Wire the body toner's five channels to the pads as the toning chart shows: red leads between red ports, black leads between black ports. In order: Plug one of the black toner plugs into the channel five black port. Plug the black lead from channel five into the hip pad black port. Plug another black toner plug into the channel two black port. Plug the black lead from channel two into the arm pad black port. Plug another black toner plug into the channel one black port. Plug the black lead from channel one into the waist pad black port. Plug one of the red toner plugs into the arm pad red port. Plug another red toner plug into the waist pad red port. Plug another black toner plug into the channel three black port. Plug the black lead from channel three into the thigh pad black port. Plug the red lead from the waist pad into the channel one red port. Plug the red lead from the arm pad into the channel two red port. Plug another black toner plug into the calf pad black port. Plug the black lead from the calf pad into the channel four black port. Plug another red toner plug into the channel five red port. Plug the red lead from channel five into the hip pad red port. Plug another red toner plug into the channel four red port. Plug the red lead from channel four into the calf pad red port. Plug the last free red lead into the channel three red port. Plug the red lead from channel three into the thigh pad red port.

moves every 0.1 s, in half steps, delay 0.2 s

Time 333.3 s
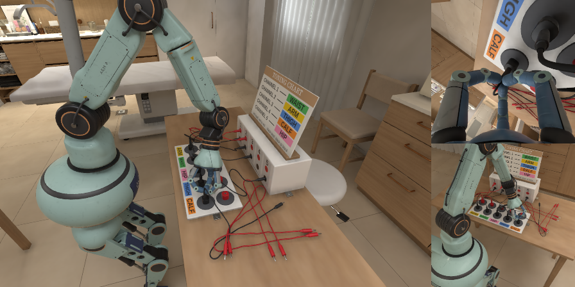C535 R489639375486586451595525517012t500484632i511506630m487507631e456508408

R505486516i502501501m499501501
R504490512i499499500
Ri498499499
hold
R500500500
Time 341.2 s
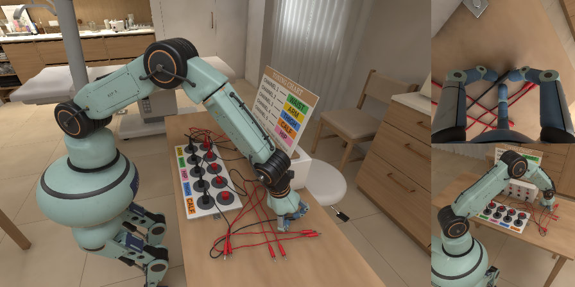C535 R557651358537593504544486411021t500481633i515509633m484509633e475535381

hold
R500510502500500502500m500501500
hold
hold
Rt500505500i497498502m504498501
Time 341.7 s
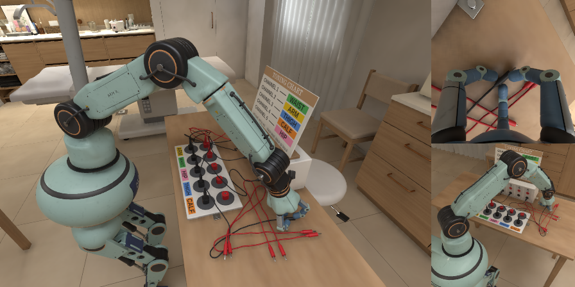C535 R557652359537593503542486410021t500481633i516509632m485509632e475535381

Ri496498501
Rt500505500m504497500
Rt500505500i496498501m500499500
Rt500504500m500500499
Rt500502500
Rt500499499i496497500
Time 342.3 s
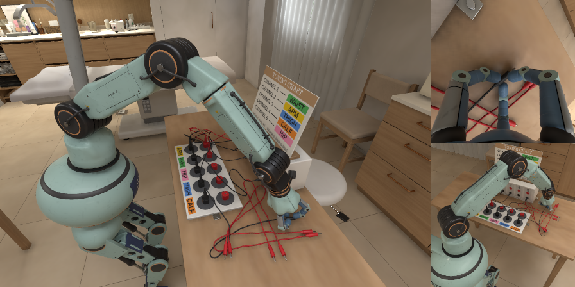C535 R557652358537593503542486410013t500488633i515508632m487508633e475535381

hold
Ri498499500
Rt500503499i498498499m503498498
Rt500505497i495497497m506496496
Rt500506497i494496497m506496496
Rm506495496
R494496500i497499501
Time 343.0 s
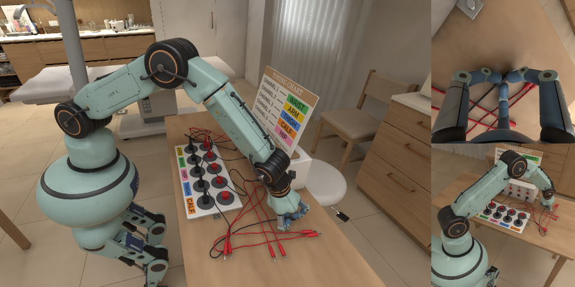C535 R557652359537593503542486410009t500489632i511506629m488509632e475535381

R488482500i499500502m505494496
R484466499i501502503m504494496
R480458499t500504497i502502502m503495496
R478452499m503495497
R478452499
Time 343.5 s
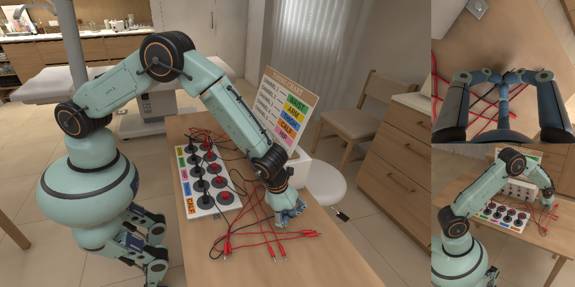C535 R554646359537593503543486411009t500489633i510506630m488508632e471529382

R486472499
hold
hold
hold
R468468507484502493500
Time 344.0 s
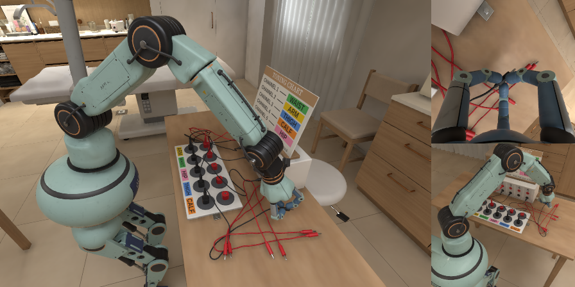C535 R551639358536593503543487411010t500489633i511507631m488508632e468524383

R435438516469504485500
R423430533467500479500i500500501m504494496
R424440547471494479500t500505496i500499500m505493495
R438458556479490479500i499499500
R452476560489488482500
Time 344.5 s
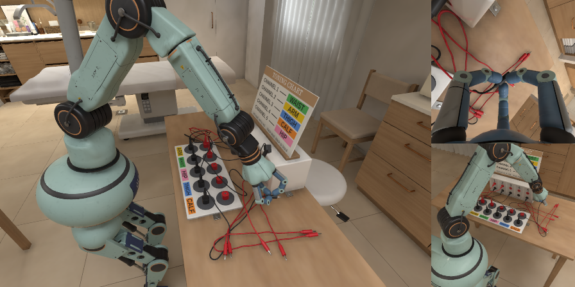C535 R537625365549585483539461416010t500489633i511507631m488508632e453506394

R458486560495486482500t500504497i501500502m503495497
R461490579497480478500
R462494599501474474500m504494496
R468512611511472474500t500505496i501500500
R480534609519472475500m505494496
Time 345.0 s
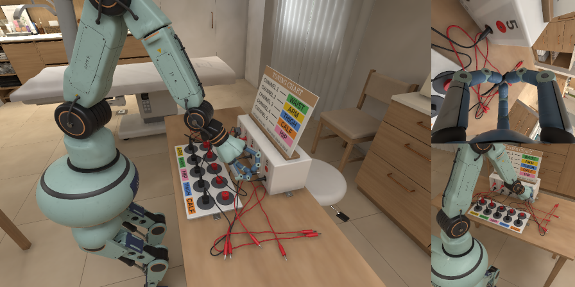C535 R525621389570570490543447427010t500489633i511507632m488507632e443499402

R499564590525474481500i499499499m506494495
R514590567526480491500t500506495
R523590539522488495500t500506496
R525578523516492497500m505494495
R520552509510496498500
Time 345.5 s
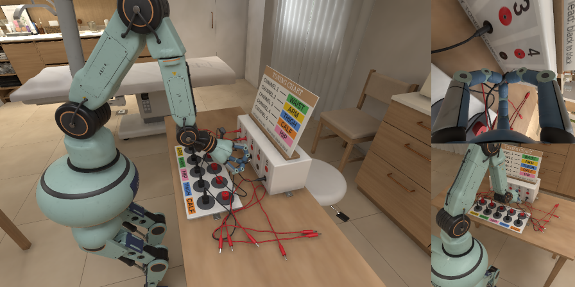C535 R527640409578560516549456425010t500489632i511507631m488508632e462514403

R510528502t500505496i501501501m504494496
R504514500502498500500t500504498i498499499m505497497
hold
hold
hold
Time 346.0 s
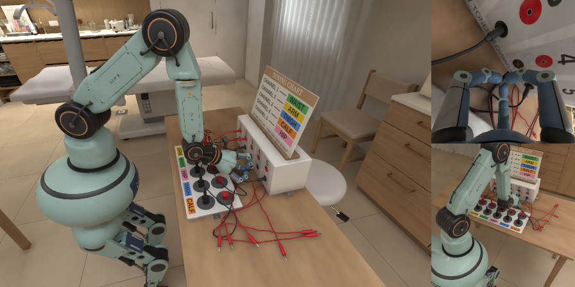C535 R529646409578559520551458424009t500490633i510506631m489509632e469522402

hold
hold
hold
hold
hold
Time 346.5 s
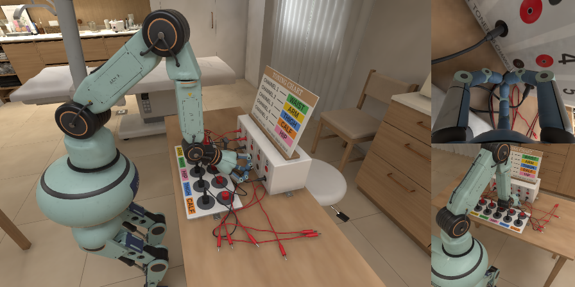C535 R529646409578559520551458424008t500490633i510506630m489509632e469522402

R508494502
R514490505
R514496503
R514504499
R512506496
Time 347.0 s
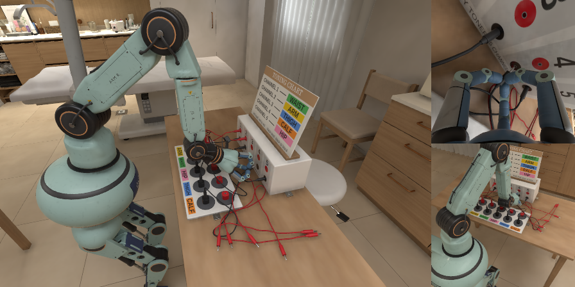C535 R531645410578559520551459424008t500490633i510506630m489509632e469521402

R510506496
R508502500
R504498502500500498500
R502494502502500496500
R502494502502500494500t500504497i499499499m505495496
